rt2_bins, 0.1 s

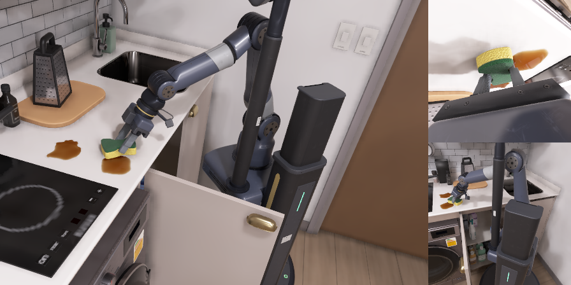R 66 539 487, 5 52 -85, -100 8 -1, 40. Camera -806 841 1123, 68 -50 -54, -51 -85 15

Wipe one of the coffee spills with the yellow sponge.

0 128 128 128 128 128 128 170
